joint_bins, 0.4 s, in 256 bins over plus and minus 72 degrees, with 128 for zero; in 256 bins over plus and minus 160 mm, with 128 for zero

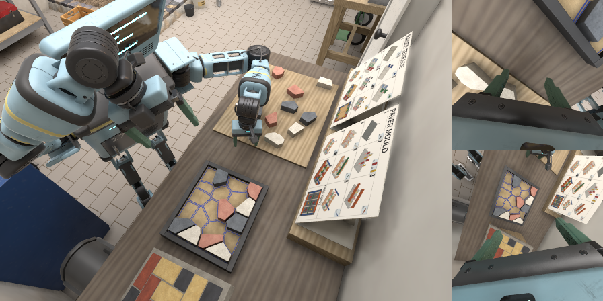R joints 157 8 -77 61 -62 102 -89, 471 12 495, 19 31 -93, 39 85 36, 110. L joints 102 72 -72 127 -91 96 17, 393 328 88, 1 0 -100, -61 -79 0, 73. Torso joints 411. Base. Camera 819 -101 927, -44 34 -83, 62 78 -1

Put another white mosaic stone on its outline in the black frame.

128 128 128 128 128 128 128 255 121 161 129 135 130 118 82 170 128 128 128 128
